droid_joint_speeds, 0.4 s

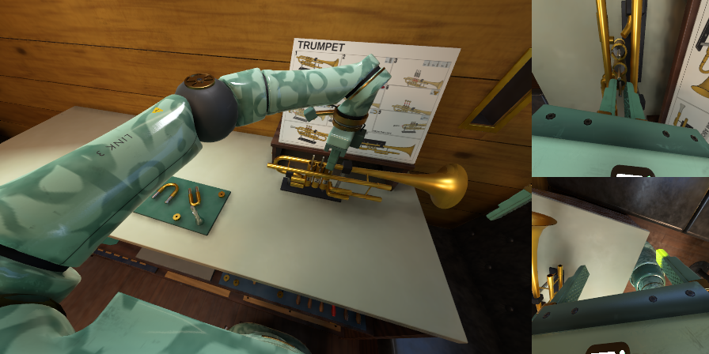R joints 90 79 -66 125 -130 133 -122, 361 -360 240, -1 0 -100, -87 -50 1, 110. L joints 101 -8 -94 51 -119 108 -81, 544 -60 175, 0 1 -100, 97 -26 0, 13. Torso joints 329. Base. Head 15 48. Camera 146 20 524, 65 17 -74, 26 -97 0

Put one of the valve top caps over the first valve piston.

[0.00, 0.00, 0.00, 0.00, 0.00, 0.00, 0.00, 0.00, 0.17, 0.01, 0.01, 0.00, 0.07, 0.14, -0.07, 0.88, 0.000, 0.000, 0.000, 0.000, 0.00, 0.00]
